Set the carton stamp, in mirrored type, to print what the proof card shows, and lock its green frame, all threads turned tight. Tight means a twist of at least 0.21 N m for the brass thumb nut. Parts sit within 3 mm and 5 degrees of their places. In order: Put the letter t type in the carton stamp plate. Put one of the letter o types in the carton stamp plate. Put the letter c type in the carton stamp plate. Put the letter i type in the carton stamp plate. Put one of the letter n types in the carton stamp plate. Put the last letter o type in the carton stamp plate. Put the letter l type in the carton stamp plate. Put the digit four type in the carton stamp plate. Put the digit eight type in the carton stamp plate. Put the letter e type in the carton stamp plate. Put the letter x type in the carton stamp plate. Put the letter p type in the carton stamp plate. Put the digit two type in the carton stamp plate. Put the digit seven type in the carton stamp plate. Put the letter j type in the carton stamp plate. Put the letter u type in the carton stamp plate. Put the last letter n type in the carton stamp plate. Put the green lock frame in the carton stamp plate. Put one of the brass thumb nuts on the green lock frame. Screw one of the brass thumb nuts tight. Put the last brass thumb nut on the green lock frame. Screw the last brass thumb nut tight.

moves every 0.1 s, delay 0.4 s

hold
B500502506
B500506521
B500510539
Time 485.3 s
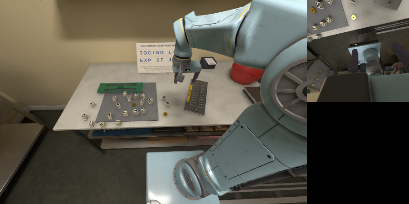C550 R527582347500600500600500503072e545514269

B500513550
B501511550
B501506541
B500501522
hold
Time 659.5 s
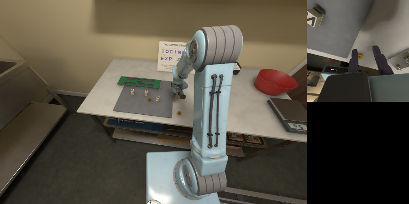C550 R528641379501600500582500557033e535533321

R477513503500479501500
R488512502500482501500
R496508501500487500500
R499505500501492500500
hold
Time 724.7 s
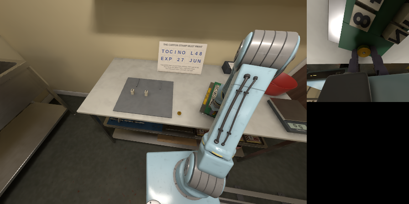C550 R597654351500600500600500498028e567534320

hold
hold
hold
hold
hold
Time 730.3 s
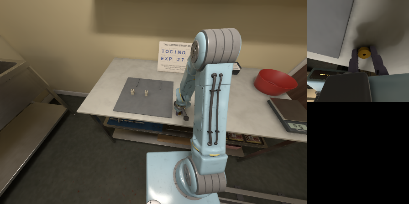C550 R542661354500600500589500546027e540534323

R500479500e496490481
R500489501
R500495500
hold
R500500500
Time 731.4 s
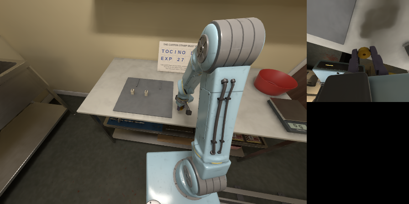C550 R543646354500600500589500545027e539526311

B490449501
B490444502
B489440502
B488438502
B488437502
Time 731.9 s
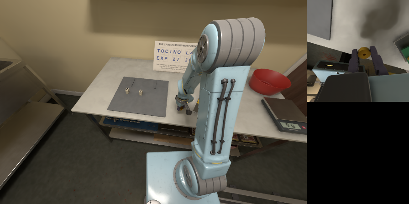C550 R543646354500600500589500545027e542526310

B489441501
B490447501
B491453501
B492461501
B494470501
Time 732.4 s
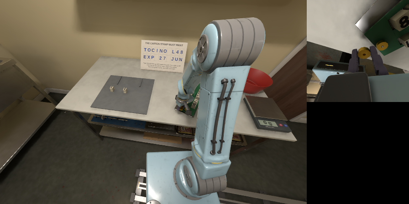C550 R542646354500600500589500545027e542526310

R499500500 B497482501
B499493500
hold
hold
hold
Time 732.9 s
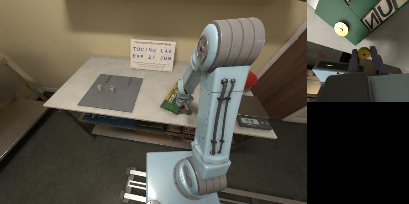C550 R542646354500600500589500546027e538526311

hold
R501493503500494500500
R504486508500487500500
R508484520500480500500
R513487533500475500500
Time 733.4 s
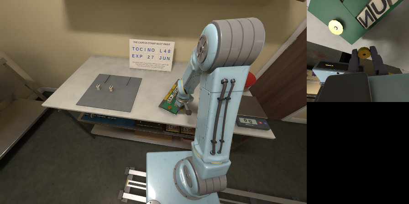C550 R542646354500600500589500546027e539526311

R517492542500473500500
R519497546500472500500
R520499549501472500500
R520500549501472500500
R520500549500472500500
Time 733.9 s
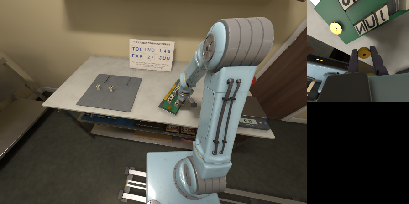C550 R547640365500600500569500573027e545528314

R521500550500472500500
R521500549501473500500
R520500548501472500500
R520501549501472500500
R520501548501472500500
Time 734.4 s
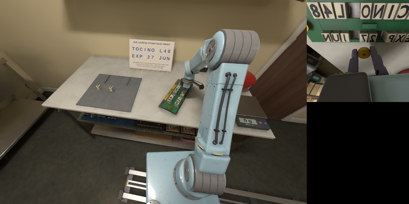C550 R558639392500600499521501598027e555540330

R518501544500472500500
R516504538500472500500
R512507529501472500500
R508508519501473500500
R504507510500479500500
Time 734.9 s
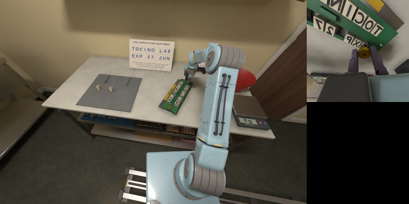C550 R569639419500600500468500595027e565559345

R501506504500487500500
R500503501501493500500
hold
hold
hold
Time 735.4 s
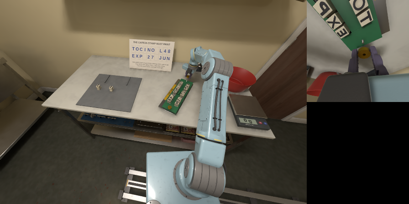C550 R574643430500600500428500570027e568571352

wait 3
R500504500
R501509500
R501514500
R500516500
R500513500
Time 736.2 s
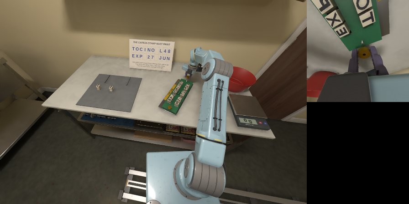C550 R574645431500600500427500568027e568571352

R500508500
R500504500
R500502500
hold
hold
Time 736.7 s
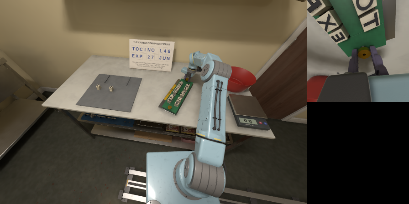C550 R574651431500600500427500568027e569574353

R500503500
R500506500500503500500
R498505498499521500500
R496502497499541500500
R495502497499549500500
R495502498499551500500
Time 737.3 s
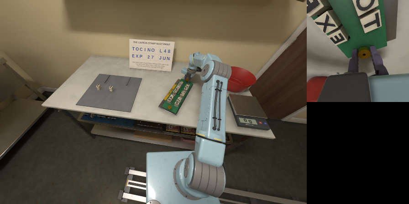C550 R574652431500600500427500569027e569575354

R495502499499552500500
R495502500499554500500
R496502500499553501500e482501504
R496502501499554501500e482503504
R497502502499554500500
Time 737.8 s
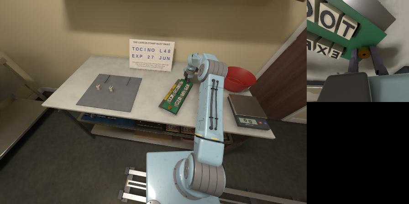C550 R571653430500600500498500600027e563572354

R498502502498556500500
R499503502498556501500
R500503502499557501500
R501503502498557501500
R502503502498556501500
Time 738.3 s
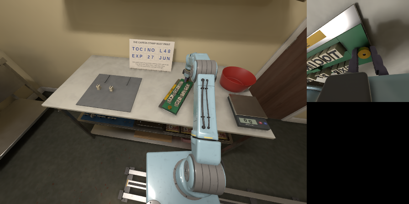C550 R568653432500600501590499544027e554574356

R503503502498557501500
R504503501498558501500
R504503500499558501500
R505503499499557501500
R505503498499556501500
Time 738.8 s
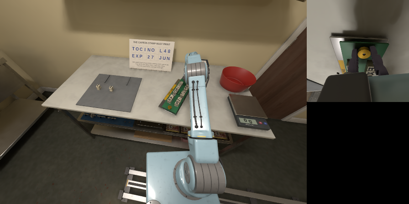C550 R569653435500600501582500443027e548580359

R505503497499556501500
R505503496499556501500
R504503495499557501500
R503503495499546501500
R501503496499523501500
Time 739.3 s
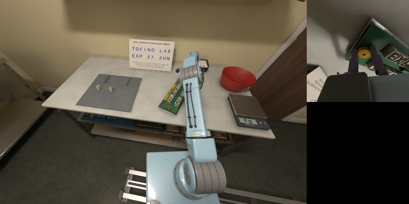C550 R572653436501600501499501400027e545585360

hold
R499503498499501501500
hold
hold
R500502500499499500511
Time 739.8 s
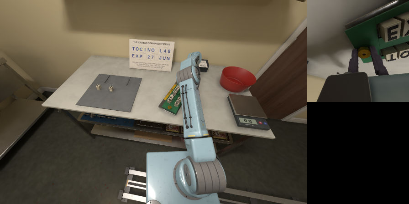C550 R574653435501600501432501427027e543586361

R502500502499496500500
R500499504500477501500
R496499504500456501500
R492499504500446500500
R491500502500445500500
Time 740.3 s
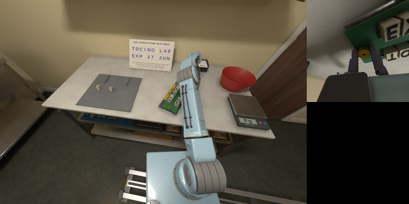C550 R574653436501600500432501426033e544587361

R491500500500445500500e500494497
R491499498500445500500e497492496
R492499496501445500500
R493500494500445500500
R495500493500445499500
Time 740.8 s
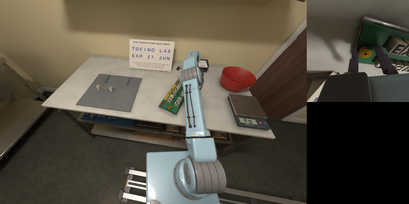C550 R571653437500600500512500401038e547586361

R496501493500445500500
R498499492501446500500
R499500492501445500500
R501499492500445500500
R503500492500446500500
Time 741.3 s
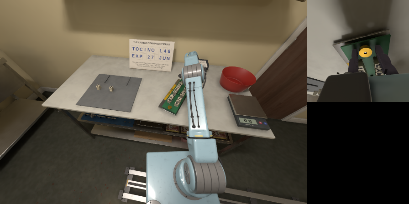C550 R568653434500600500592500461038e549579358

R504500492501446500500
R506500494501445500500
R507500496500445499500
R507500497500447499500
R507499499500448500500
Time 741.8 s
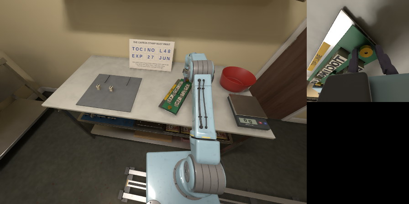C550 R568653430500600500573500568038e556572355

R509500500500449501500
R508501502500449500500
R504501503501465500500
R499501504500487500486
R499501503500498500500
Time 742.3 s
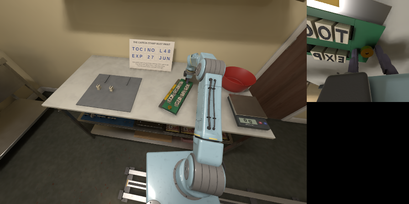C550 R572652428500600499491501600038e565572353

hold
hold
R501500499500502500500
R499501498500519500500
R497500498499539500497
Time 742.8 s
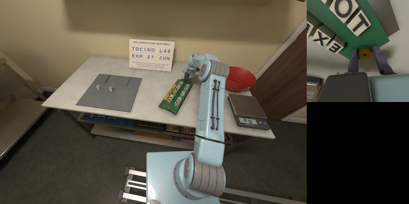C550 R573653430500600500451500587026e567574354

R495501498499550500500
R495501499500554500500
R495501500499554500500
R496501500499555500500
R496501501499556500500e481503504
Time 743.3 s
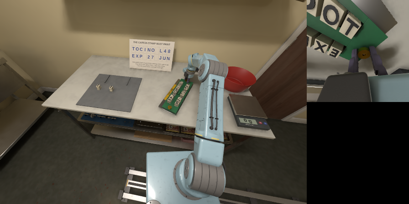C550 R571653430500600500487500599026e563573354

R497501502499555500500
R497501503499556500500
R499501503499556501500
R500501504499557501500
R501501504499557500500
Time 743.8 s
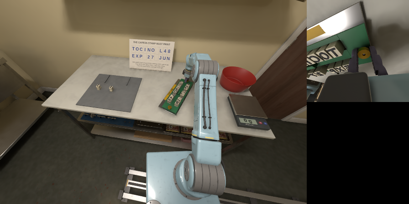C550 R569653431500600500578500563026e555574356

R502501503499556500500
R503501503499556501500
R504501502499556501500
R505501502499556500500
R506501501499556500500
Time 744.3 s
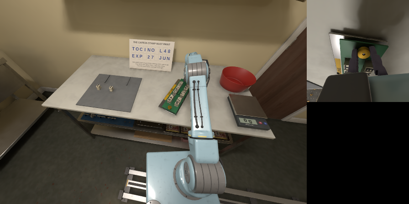C550 R569653434500600501593500463026e549579358

R506501499499556501500
R506501498499556501500
R506501497499556500500
R506501496499556500500
R504501496499542500500
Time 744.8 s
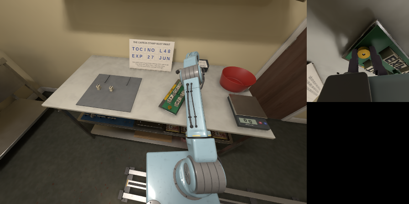C550 R571653436500600500515500401026e546585360

R502501498500519500500
hold
hold
R502500501499500500513
R502500503499496500500
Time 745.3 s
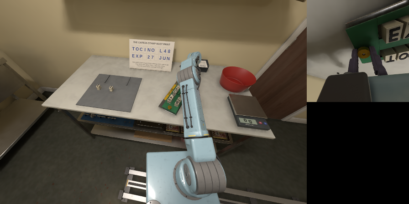C550 R574653436500600500433500426026e544587361

R499499505500477500500
R494499504501456500500e503500501
R492499503501447500500
R492500502500446500500
R492499500500445500500
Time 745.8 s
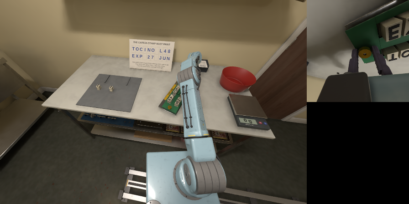C550 R574653436500600499437500422039e546588362

R492500498500445500500
R492500496500445500500
R493500494500445500500
R495499493501446500500
R496500492501446500500
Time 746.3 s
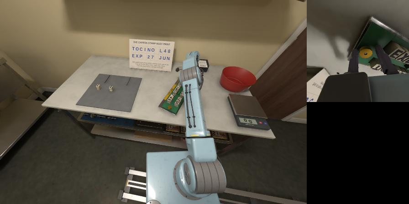C550 R570653437500600500533500405039e547585361

R497500492500445499500
R499500492500446499500
R501499492500446500500
R503500492500446500500
R505500493501445500500
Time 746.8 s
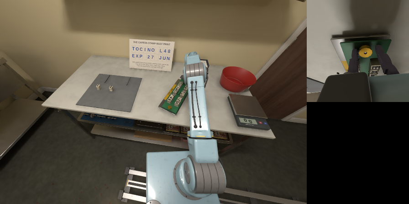C550 R567653433500600500600500492039e550577358

R506500494501445500500
R507499495500446500500
R507500497500447500500e513498497
R508500499500447500500
R508500500500448500500
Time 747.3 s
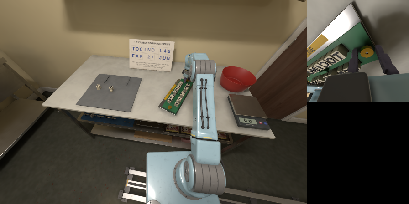C550 R568653429500600500566500576039e558571354

R508500502500449500500
R505501503501466500500
R500502504500487500486
R498501503500498500500
hold
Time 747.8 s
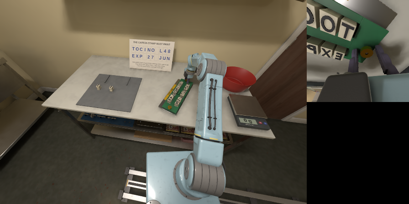C550 R573653429500600500462501593039e566572353

hold
R500500500500500500493
hold
R500500499500502500500
R498500499500519500500
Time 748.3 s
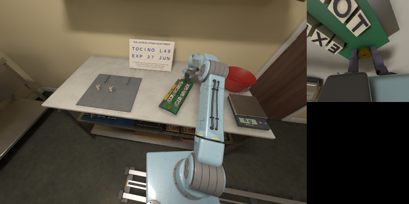C550 R573653430500600500451500587028e566574354

R496500498500539501500
R495500499500550501500
R494500499499553500500
R495500500499553500500
R495500501499554500500
